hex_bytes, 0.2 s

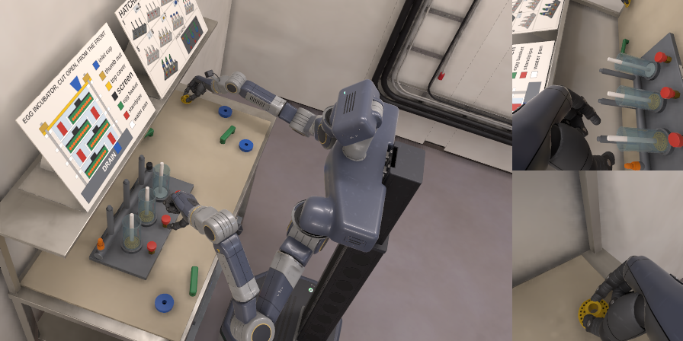R -32 1445 1619, -61 76 -23, -36 -2 93, 7, tips 15 30 125, 16 60 126, 7 44 68, -9 40 60, -20 38 54. L -31 1231 870, -58 81 5, 17 18 -97, 25, tips 14 -19 124, 15 -75 126, 7 -44 74, -10 -40 66, -21 -39 60. Base. Camera 2344, 13 75 65, 99 -17 0

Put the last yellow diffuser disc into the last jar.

8BF7247D583F7FF7BBFFF800800800800800800800800800800800800800800800800800800800800800BF4800800800800800800800800800800800800800800800800800800
